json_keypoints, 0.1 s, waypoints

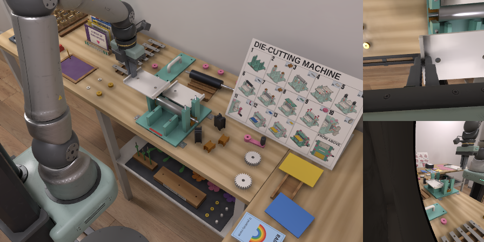R 422 110 210, -1 1 -100, 1 -100 -1, 5. Camera -168 -634 981, 50 45 -74, 63 -78 -5
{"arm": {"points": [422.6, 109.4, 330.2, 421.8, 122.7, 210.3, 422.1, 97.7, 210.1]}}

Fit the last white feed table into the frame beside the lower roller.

{"arm": {"points": [428.6, 78.6, 312.7, 428.0, 88.6, 192.7, 429.2, 68.6, 192.7]}}
